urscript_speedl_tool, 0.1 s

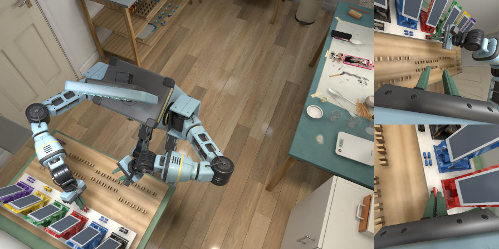R -522 1341 345, 23 86 -46, -41 -34 -85, 4. L -324 1170 436, -72 69 -1, -56 -57 60, 30. Base. Camera 1417, -1 86 51, 100 1 0

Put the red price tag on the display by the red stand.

speedl(in_tool([0.000, 0.000, 0.000, 0.00, 0.00, 0.00]), a=5) # right
rq_move(255) # right
speedl(in_tool([0.000, 0.000, 0.000, 0.00, 0.00, 0.00]), a=5) # left
rq_move(184) # left
set_base([0.000, 0.000, 0.00])
